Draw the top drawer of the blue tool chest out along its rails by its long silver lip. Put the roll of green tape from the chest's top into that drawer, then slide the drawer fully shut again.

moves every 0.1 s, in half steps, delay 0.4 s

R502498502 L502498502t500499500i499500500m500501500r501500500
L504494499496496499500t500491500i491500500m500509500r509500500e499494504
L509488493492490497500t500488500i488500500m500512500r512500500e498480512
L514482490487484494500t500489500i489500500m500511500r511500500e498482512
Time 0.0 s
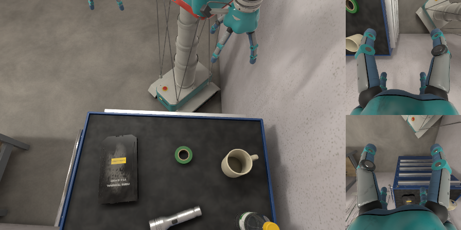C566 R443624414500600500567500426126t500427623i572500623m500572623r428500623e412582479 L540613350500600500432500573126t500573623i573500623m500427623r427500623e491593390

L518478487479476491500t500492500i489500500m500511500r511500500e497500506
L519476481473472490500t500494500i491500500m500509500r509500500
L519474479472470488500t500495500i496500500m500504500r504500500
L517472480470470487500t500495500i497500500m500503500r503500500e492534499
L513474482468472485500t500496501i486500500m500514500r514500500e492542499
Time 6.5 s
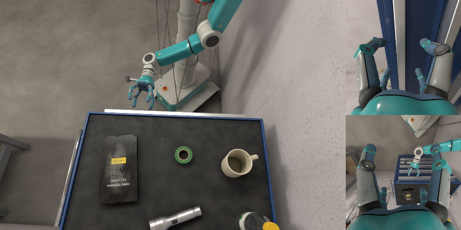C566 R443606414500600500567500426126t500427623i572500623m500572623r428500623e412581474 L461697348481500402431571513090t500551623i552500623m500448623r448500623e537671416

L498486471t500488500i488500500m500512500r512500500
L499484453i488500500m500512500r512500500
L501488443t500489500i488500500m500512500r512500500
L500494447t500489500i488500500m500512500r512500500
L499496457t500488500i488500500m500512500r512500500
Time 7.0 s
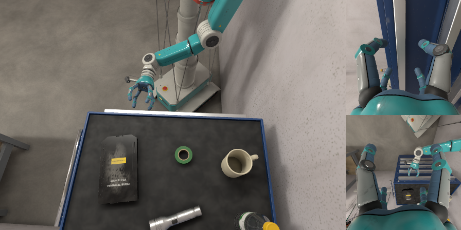C566 R443606414500600500567499426126t500427623i572500623m500572623r428500623e412581474 L460697347481500402431571513080t500546623i547500623m500453623r453500623e537671416

L500496474500498500500t500488500i488500500m500512500r512500500
L502494490t500488500i488500500m500512500r512500500
Lt500488500i488500500m500512500r512500500
L502494502t500496498i494500498m500506498r506500498
Lt500487492i480500489m500519489r519500489
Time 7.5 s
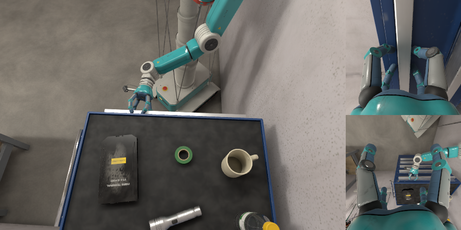C566 R443606414500600500567499426126t500427623i572500623m500572623r428500623e412581474 L460695334481500402431571513044t500528623i529500623m500471623r471500623e535668408

Lt500476484i467500476m500532476r530500477
L502494502t500472480i463500469m500536470r532500472
Lt500475482r521500484
L501492506t500477485r517500490
Lr516500491
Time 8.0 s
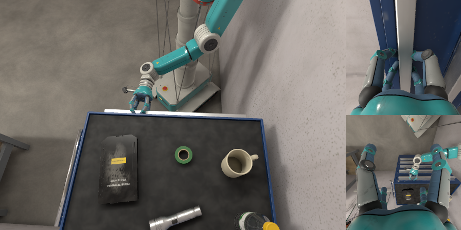C566 R443606414500600500567500426126t500427623i572500623m500572623r428500623e412581474 L460695333482500402431571512021t500517621i518500622m500483621r492500616e534668407

Lm501535471
hold
Lm501533473r517500488
Lm501533473
Lm502533473
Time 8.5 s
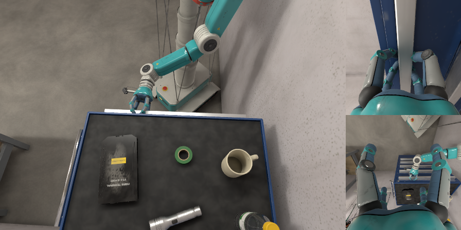C566 R443606414500600500567500426126t500427623i572500623m500572623r428500623e412581474 L460694332482496402431572510018t500515619i516500620m500484620r495500615e533667406

Lm502533473r516500489
Lm502533473
Lm502533473
L501494520m502533473
L501494535m502533473
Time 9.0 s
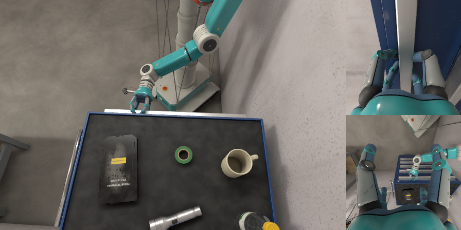C566 R443606414500600500567500426126t500427623i572500623m500572623r428500623e412581474 L460694332482495402431572509017t500515619i516500620m500485620r495500615e533667406

L502494555t500477484i467500472r521500482
L502494577
L503494598
L502494604r519500485
L502496604
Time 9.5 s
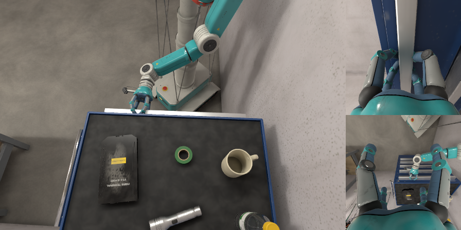C566 R442606413500600500567500426126t500427623i572500623m500572623r428500623e412581474 L460694333483495402431572509017t500515619i516500620m500485620r495500615e533667407

L502496608512502500500
L503492614
L500492615
L500492605e511504544
L499492595e509502522
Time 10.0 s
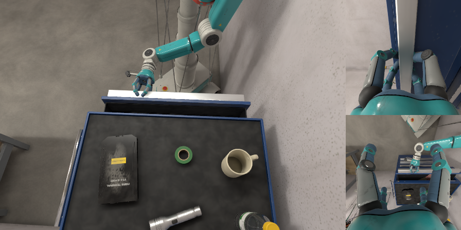C566 R443606414500600500567500426126t500427623i572500623m500572623r428500623e412581474 L461694357482495402430571509016t500514619i515500620m500485620r496500613e538672420

L500492577e506502511
L499490557e503502507
L497490534e502502502
L498490516
hold
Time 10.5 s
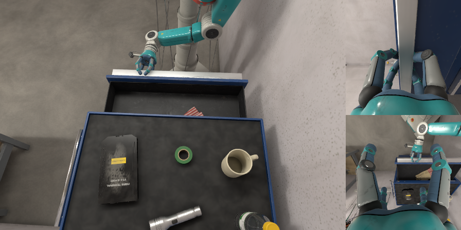C566 R443606414500600500567500426126t500427623i572500623m500572623r428500623e412581474 L463694384482495402430571509016t500514619i515500620m500485620r496500613e541673431

hold
hold
Le503502496
Le500500484
Lt500479486i468500475m500531475r518500486e499500478
